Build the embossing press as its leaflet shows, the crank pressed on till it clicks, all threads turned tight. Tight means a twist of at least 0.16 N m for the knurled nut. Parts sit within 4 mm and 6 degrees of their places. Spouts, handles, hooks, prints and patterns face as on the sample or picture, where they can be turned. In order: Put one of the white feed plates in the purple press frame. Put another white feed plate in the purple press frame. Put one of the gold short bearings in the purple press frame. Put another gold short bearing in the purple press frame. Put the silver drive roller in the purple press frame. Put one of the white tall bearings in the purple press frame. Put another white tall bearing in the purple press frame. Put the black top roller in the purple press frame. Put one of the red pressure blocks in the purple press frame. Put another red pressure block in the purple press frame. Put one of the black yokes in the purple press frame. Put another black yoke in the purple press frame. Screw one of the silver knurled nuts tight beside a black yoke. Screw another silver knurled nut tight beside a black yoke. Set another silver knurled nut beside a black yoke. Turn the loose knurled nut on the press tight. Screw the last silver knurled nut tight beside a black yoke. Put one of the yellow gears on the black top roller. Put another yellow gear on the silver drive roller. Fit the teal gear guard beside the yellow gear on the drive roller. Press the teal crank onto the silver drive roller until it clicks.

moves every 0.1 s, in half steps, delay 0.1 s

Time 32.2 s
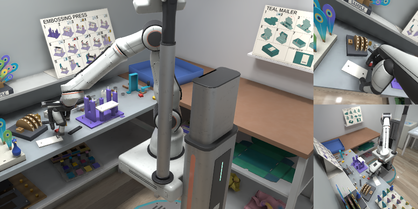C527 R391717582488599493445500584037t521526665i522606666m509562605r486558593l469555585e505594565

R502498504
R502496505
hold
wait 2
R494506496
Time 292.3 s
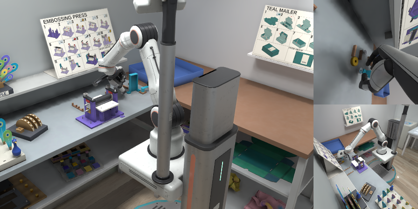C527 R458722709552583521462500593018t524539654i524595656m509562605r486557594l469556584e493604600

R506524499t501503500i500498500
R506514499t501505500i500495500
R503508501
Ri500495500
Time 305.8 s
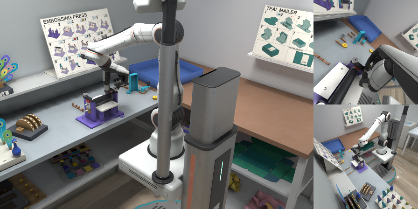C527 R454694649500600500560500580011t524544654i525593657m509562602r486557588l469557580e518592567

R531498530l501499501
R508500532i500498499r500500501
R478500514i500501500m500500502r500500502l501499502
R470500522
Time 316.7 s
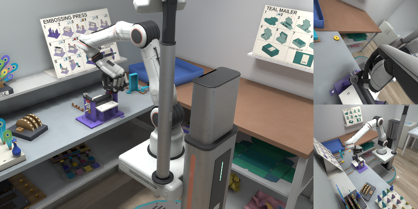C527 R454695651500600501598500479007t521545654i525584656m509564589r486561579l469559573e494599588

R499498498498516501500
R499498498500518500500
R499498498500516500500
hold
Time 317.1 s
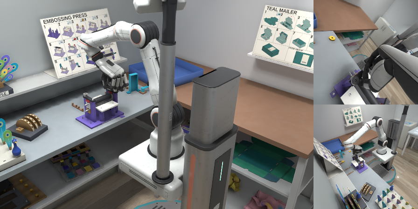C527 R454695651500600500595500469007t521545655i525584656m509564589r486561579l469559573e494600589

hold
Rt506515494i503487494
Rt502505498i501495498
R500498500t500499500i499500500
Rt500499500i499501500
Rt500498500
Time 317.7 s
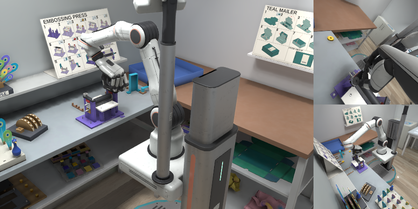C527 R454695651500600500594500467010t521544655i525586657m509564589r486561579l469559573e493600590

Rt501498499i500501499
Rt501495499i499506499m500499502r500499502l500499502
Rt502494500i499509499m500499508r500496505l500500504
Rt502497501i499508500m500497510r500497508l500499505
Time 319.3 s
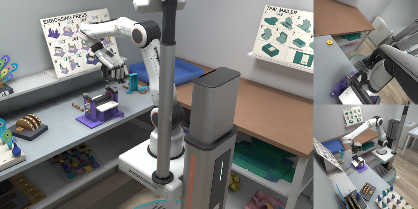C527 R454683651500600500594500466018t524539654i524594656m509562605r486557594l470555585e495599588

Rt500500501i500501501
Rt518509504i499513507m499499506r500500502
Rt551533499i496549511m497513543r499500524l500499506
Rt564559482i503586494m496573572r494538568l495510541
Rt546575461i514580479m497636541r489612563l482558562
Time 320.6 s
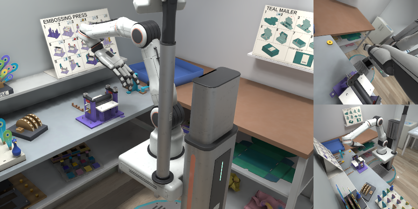C527 R454684651500600500594500466000t575634622i540682657m505626678r478646670l446646642e495599588

Rt480490504i500488506m501485451r503470433l523459436
Rt491497499l505496464
Rt499497499m500501492r500500494l499501489
R501500502500498500500t501497500m500502493r500502494l500501495
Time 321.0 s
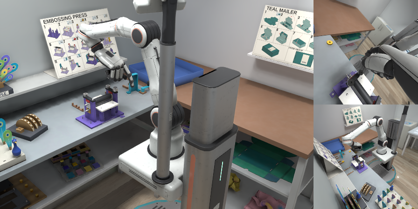C527 R454683651500600500594500466000t546614634i541656672m508555598r486552590l469552582e495599588

R500504509500492500500
R498508521500482500500t499499500
R495518537499468498500r500500499
R491526552500454496500
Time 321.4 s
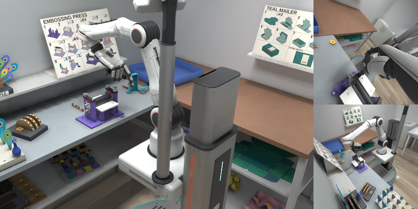C527 R453685653500600500596500473000t547611634i541656672m508557591r486554584l469553577e494599589

R489532562502446495500
R489530564503446497500
R490534566503444497500
R489532564503444497500
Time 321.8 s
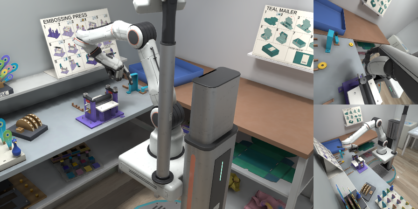C527 R451691666504600499599496510000t546611634i541656673m508557591r486554584l469553577e491601591

R488532565505442498500
R489530564506442499500
R490532566506442499500
R492530565506444499500
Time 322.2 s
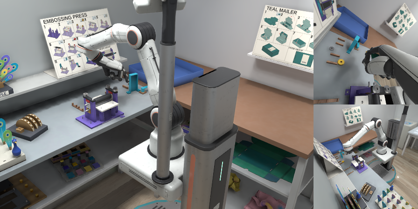C527 R448699680506600502586493550000t546611634i541656673m508557591r486554584l469553577e490602592

R489532564508444499500
R489530564508442499500
R490532566508442499500
R493530562507446501500
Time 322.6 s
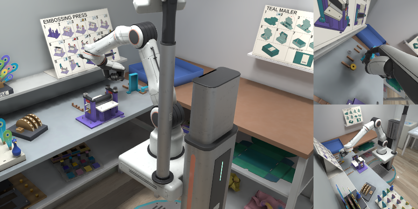C527 R445706694507600507557490581000t546611634i541656673m508557591r486554584l469553577e492602593

R493532553508452503500
R495530542508462503500
R499522522505478502500
R502516510
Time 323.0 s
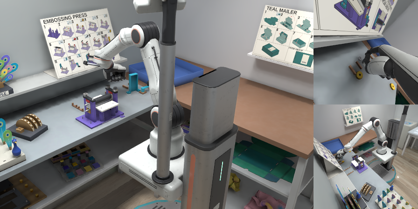C527 R443714706504599512526488596000t546611634i541656673m508557591r486554584l469553577e494602596

R501506502
hold
hold
hold
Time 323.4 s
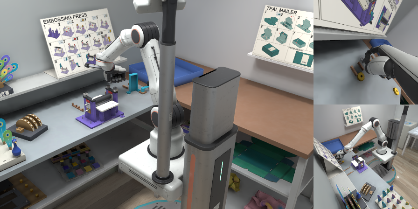C527 R443716707503599513522487597000t546611634i541656673m508557591r486554584l469553577e494602597

hold
hold
hold
R502496499
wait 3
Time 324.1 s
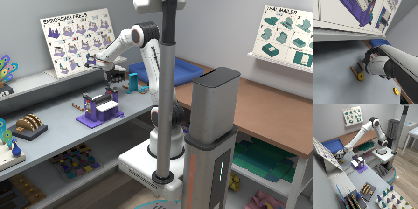C527 R443716708503599513522486597000t546611634i541656673m508557591r486554584l469553577e494602597

R502504499500498500500
R502512499
R504524498
R504530498
R504526498
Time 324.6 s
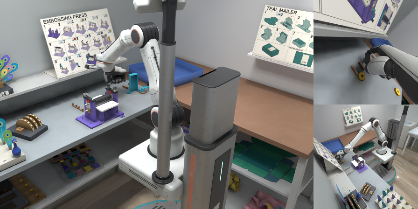C527 R443719708503599513521487597000t546611634i541656673m508557591r486554584l469553577e494603598

R504516498
R502506499
hold
R500498500502500499500
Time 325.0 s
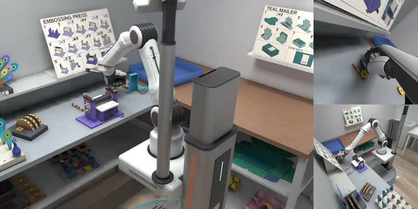C527 R444723708503599513521487597000t546611634i541656673m508557591r486554584l469553577e493604600

hold
hold
hold
R501502497
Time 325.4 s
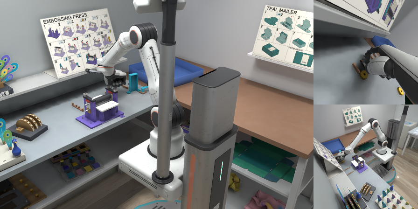C527 R443723708503599514521486597000t546611634i541656673m508557591r486554584l469553577e492604600

R501508497
R502510499
R502510499
R504510498
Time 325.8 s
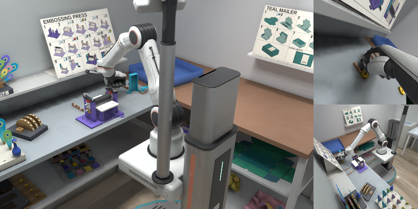C527 R443725708503599514521486597000t546611634i541656673m508557591r486554584l469553577e492605600

R502510499
R502498499
hold
hold
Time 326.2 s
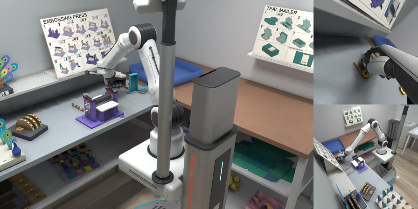C527 R443725708503599515521485597000t546611634i541657672m508557591r486554584l469553577e491605601

Ri500499500
hold
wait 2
R501502497
R501504497
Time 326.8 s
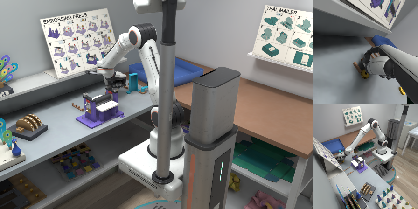C527 R443725708503599514521485597000t546611634i541656672m508557591r486554584l469553577e491605601

R502506499
R502506499498500501500
Ri500498501
hold
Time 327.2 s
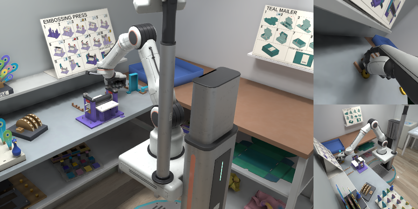C527 R443726708503599515521485597000t546611634i541657672m508557591r486554584l469553577e491605601

Ri500497501
hold
hold
R505506496i500497501
R506506493
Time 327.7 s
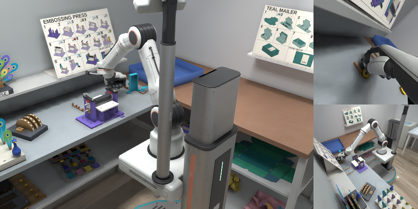C527 R443726708503599515521485596000t546611634i541657672m508557591r486554584l469553577e491605601

R510506489494500501500
R516504482491500500500i499496502
R524502476487500501500i498494503
R528500470484502503500
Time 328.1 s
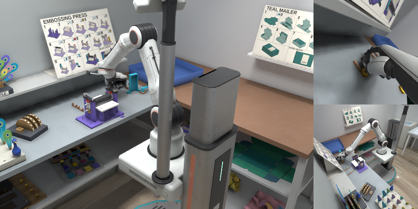C527 R445726706503599514521486597000t546611634i543659671m508557591r486554584l469553577e492604600

R531502466481502502500i497491504
R533502461483502501500
R534506458486502502500i496490504
R533508457487502501500
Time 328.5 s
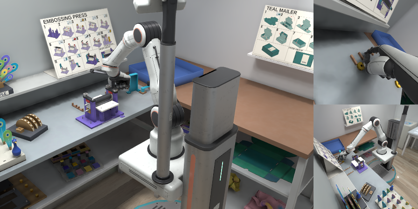C527 R450724699501600506521494598000t546611634i543661671m508557591r486554584l469553577e497601596

R530508454i496489504
R526508451i496488504
R522508451i496487504
R515508451i497487504
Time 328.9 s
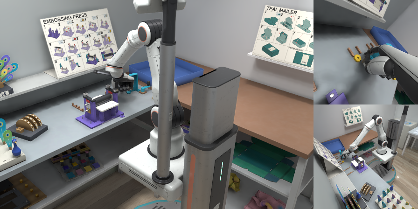C527 R455724691500600504521496598000t546611634i541659671m508557591r486554584l469553577e502597589

R512508453
R511508460i498489504
R509508467
R507508477i499490504
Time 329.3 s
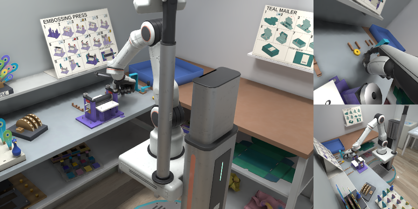C527 R457723682500600504522496597000t546611634i540655672m508557591r486554584l469553577e506595583

R505510487
Ri500492502
hold
Ri500493502
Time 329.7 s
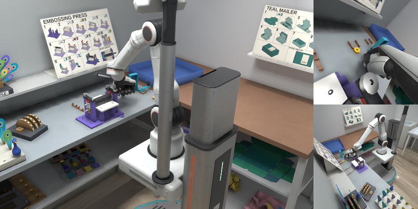C527 R458723680500600504522496597000t546611634i540654673m508557591r486554584l469553577e507595582

Ri500494502
R502506495
R503494497i500495502
R503486497
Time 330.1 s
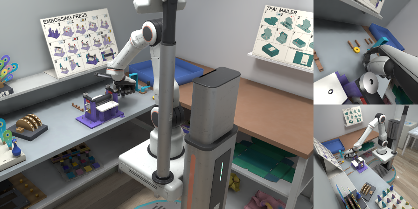C527 R458723679500600503522497597000t546611634i541653673m508557591r486554584l469553577e507595582

R502486499i500498501
R504488505i500503499
R512488512i500506498
R521486521
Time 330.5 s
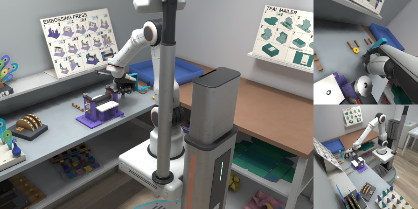C527 R459720680500600501522499597000t546611634i540651674m508557591r486554584l469553577e508595581

R533484534i501503499
R536490536
R529496531i500501499
R520498520
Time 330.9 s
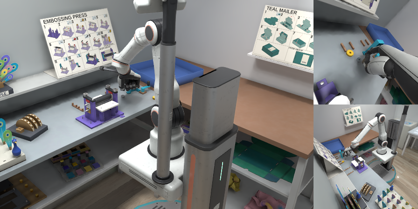C527 R465718686500600500522500598000t546611634i541655673m508557591r486554584l469553577e509595582

hold
R503498501
hold
hold
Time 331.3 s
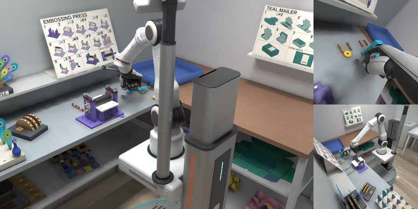C527 R467718688500600500522500598000t546611634i541656672m508557591r486554584l469553577e509595583

Rt500498502
Rt499481521i495499502m500500502
Rt493446540i488496503m500501507r500500502l501500501
Rt485410540i485493504m501501508r500501505l501501504
Rt481402519i489494503m501503511r500503509l501501504
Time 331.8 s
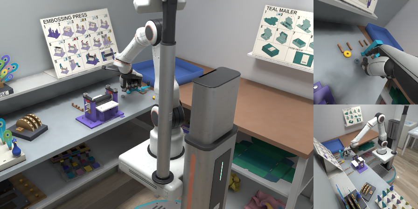C527 R467718688500600501522499598000t545588658i534655674m508558594r486554584l469553577e509595583

Rt483434501i493496501l501500503
Rt489465494m500503505l501500502
Rr500501502l501501502
hold
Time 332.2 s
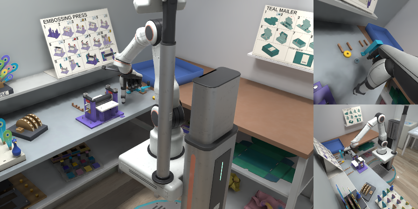C527 R467718688500600501522499598091t523490677i522646677m509561605r486556593l470554582e509595583

Rt500498500l500501501
Rt500508502i500497501l500501501
R498498501t500514502i500492501l500501501
R497498503t500515501i500489500
